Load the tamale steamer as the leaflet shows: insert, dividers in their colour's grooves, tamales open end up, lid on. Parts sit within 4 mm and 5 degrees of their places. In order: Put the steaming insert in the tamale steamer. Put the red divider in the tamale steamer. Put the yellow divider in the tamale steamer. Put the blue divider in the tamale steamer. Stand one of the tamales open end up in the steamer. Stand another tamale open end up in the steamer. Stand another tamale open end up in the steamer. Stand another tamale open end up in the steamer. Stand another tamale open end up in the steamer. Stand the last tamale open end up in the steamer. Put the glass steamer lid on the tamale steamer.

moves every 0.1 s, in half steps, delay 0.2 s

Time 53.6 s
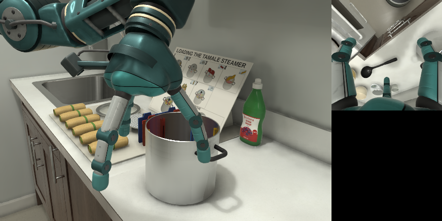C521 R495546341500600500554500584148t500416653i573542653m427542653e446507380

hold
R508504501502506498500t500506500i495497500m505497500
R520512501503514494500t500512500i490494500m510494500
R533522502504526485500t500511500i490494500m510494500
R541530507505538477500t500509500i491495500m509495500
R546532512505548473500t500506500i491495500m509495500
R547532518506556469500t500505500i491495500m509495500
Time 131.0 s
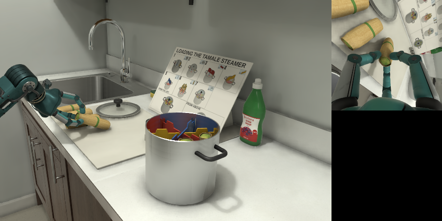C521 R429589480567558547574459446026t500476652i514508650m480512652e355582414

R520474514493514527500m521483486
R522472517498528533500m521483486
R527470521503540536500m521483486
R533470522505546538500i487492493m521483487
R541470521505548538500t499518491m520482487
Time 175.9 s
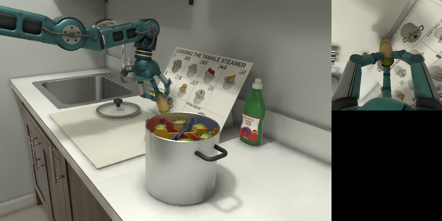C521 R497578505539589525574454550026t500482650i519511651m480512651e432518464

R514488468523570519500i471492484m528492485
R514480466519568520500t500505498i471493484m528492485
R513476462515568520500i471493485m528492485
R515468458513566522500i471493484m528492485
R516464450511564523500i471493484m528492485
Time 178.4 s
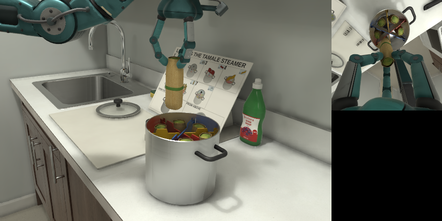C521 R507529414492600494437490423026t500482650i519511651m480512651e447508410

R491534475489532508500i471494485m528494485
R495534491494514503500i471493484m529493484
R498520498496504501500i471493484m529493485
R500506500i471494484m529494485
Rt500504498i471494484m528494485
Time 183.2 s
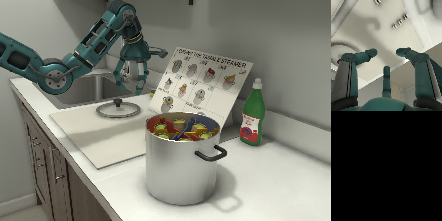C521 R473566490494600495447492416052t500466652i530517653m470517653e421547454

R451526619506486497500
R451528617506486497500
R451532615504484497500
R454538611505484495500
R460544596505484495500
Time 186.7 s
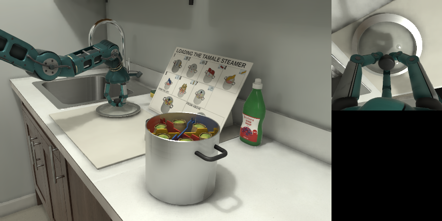C521 R453598542500600500471500404016t500482651i512507651m486508651e407545474

R508428487t500515493i482490488m520489488
R518420467t500516492i480489487m521488487
R534422435t500518491i478487485m524487485
R548432407t500519490i477487484m525486484
R556444390m525487484
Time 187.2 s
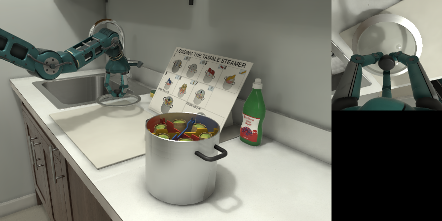C521 R456583538500600500471500404015t500482651i512507651m486508651e410544472

R559450383m524487484
R559458381
R557460382
R557460382
R559460381
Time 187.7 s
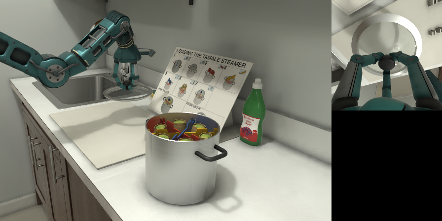C521 R471569508500600500471501404015t500483651i512507651m486508651e420546457

R559462379t500518491m525487484
R557464382m525487484
R555464382i478488485m525487484
R555464382i477488485m525487485
R555464380i477488485m525488485
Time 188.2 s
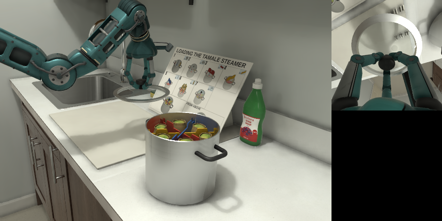C521 R486560476500600500471500404015t500483651i512507651m486508651e432541440

R553466380i477488485m525488484
R553468380498502500500i477488485m525488484
R553468378i477488485m525488484
R551472378i477488485m525488484
R549478381i477488485m525488484
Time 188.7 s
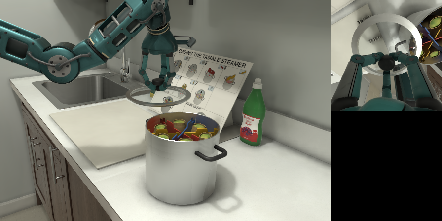C521 R501551444499600500471499404015t500483651i512507651m486508651e442528422

R546492389500500498500i477488485m525488484
R538508406i477488485m525488484
R523524443i477488485m525488484
R511530476i477488485m525488484
R504522497i477488485m525488484
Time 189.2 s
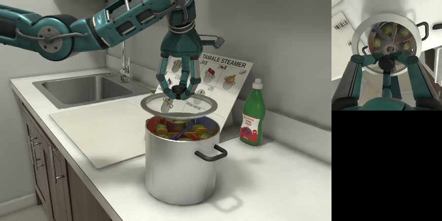C521 R512550415500600500471500404015t500483651i512507651m486508651e445513407

Ri477488485m525489484
Ri477488485m525489484
Ri477488485m526489484
Ri477488485m526489484
Ri477488485m526489484
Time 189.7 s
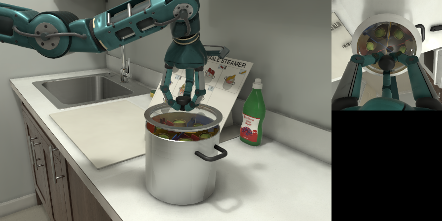C521 R513554414500600499471500404015t500483651i512507651m486508651e445514406

R498500500i477489485m526489484
R498510500500500502500i477489485m526489484
R500520500i477489485m526489484
R500520498i477489485m526489484
R500516498i477489485m526489484
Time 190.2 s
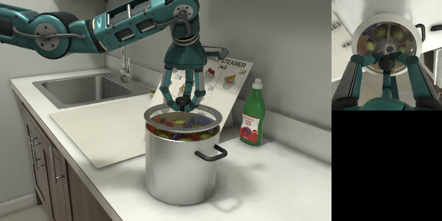C521 R513556414499600500471499404015t500483651i512507651m486508651e445514406

R500514500498500500500i477489485m526489484
R498512500i477489485m526489484
R498506502i477489485m526490484
Ri477489485m526490484
Ri477489485m526490484
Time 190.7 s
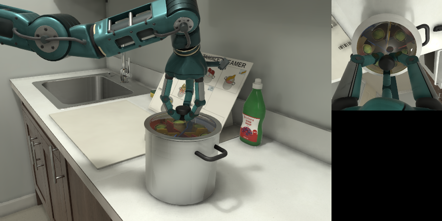C521 R513561413499600499471498404015t500483651i512507651m486508651e445516407

Ri477489485m526490484
R498500500t500514494i482491490m520492489
Rt500505498i494497497m507497497
Rt500499500i501500500m500500501
Rt500499500m499500500
Rt500498500i501501500m499501500
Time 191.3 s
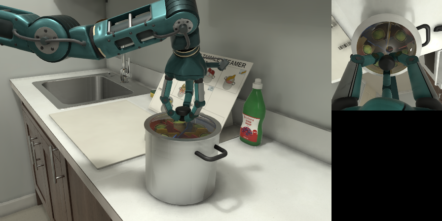C521 R513560413499600499471499404018t500481651i513508651m485509652e445516407

Rt500498500i501501500m498501500
R500500500t500494500i507504500m494504500
Rt500485501i516509501m486508501
Rt500483502i518511501m484509501
Rt500484502m489506501
Rt500496501i509505501m494504501
Rt500504500i501500500m499500500
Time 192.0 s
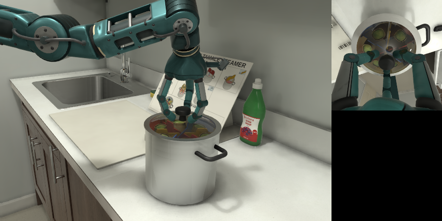C521 R513560413499600499471499404049t500465652i527516652m472516652e445516407

Ri497498500m502499500
hold
Rm503498500
hold
R500498500
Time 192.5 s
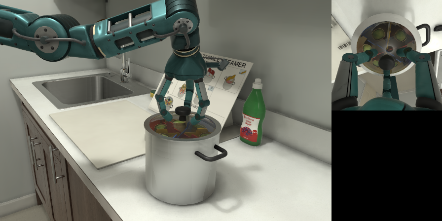C521 R513560413499600499471498404051t500467652i529517652m470517652e445516407

R500480500m502499500
R498458502502500502500
R489438511507500507500
R477432521514500512500m499500500
R462438535521500519500
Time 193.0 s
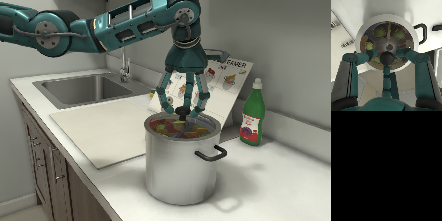C521 R512553415497600501471500404049t500467652i529516652m473516652e446511406

R453452544526500527500
R452462547526500529500
R455466542524500527500
R464474533519500520500
R475482523514500512500
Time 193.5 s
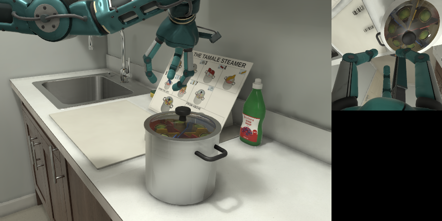C521 R501539426475595522469514406049t500467652i529516652m472516652e447505406

R487490512507500507500
hold
R500500500
hold
hold
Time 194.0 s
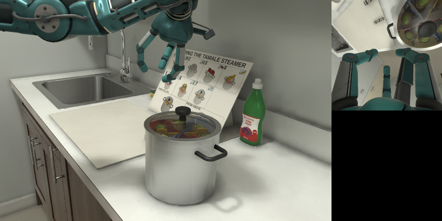C521 R497537429470591527468517407049t500467652i529516652m472516652e446506406

hold
hold
hold
hold
hold
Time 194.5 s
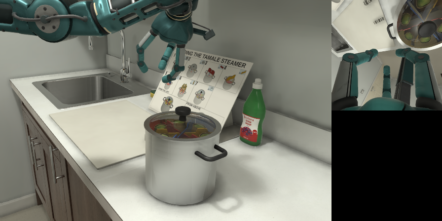C521 R497537429470591527468517407049t500467652i529516652m472516652e446506406

hold
hold
hold
hold
hold
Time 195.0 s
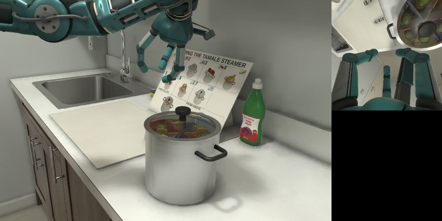C521 R497537429470591527468517407049t500467652i529516652m472516652e446506406

done
